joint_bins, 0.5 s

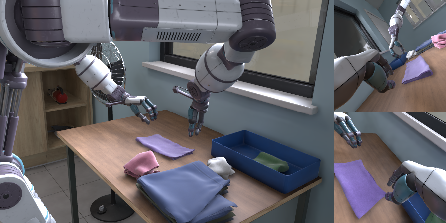R joints 106 31 -125 101 57 -30 61, 655 -10 106, -16 5 -99, 83 55 -10, 22, tips 21 37 153, 30 79 155, 6 79 154. L joints 84 60 -118 81 25 51 36, 631 294 76, 27 -62 -74, -25 70 -67, 20, tips 22 -37 153, 30 -78 155, 6 -78 154. Torso joints 538. Base. Camera -205 -988 619, 56 77 -31, 81 -59 2

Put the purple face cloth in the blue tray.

130 132 128 136 116 132 119 49 128 128 128 128 128 128 128 128 128 125 140 134 147 138 109 120 43 128 128 128 128 128 128 128 128 128 128 128 128 128
